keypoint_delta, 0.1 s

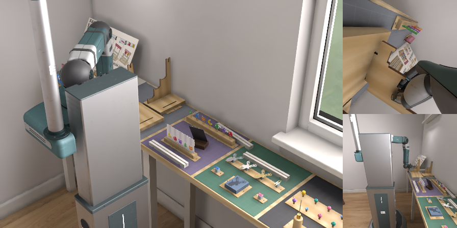R -236 1319 2273, 69 22 69, -71 3 71, 1, tips 15 37 124, 21 54 125, 3 53 125. Base. Camera 2245, 0 54 84, 100 1 0

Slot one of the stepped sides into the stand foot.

R498501499498499502504499496t500510497i500495498m501495498 B500500500
